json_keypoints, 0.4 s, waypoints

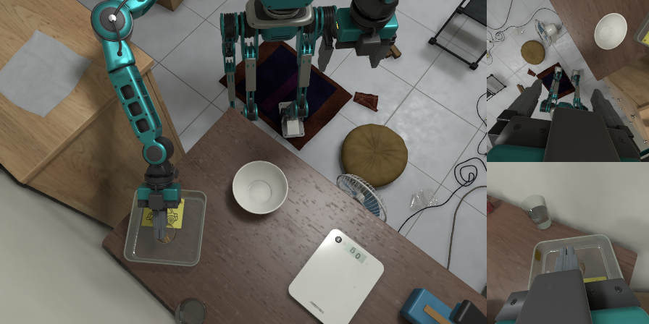R 691 -386 105, 82 -10 -56, -12 -99 1, 1. L 438 51 408, 0 0 -100, 0 -100 0, 94. Camera 850 -195 1024, -33 3 -94, 9 100 0
{"right": {"points": [592.1, -374.1, 172.0, 692.2, -376.2, 105.1, 689.7, -396.7, 105.2]}, "left": {"points": [437.6, 51.0, 528.0, 437.8, -6.1, 408.1, 437.7, 107.9, 408.0]}}

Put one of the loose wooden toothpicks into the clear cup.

{"right": {"points": [591.8, -374.2, 167.7, 691.9, -376.6, 100.8, 689.4, -396.5, 100.8]}, "left": {"points": [437.4, 50.6, 528.0, 437.6, -6.4, 408.1, 437.5, 107.6, 408.0]}}
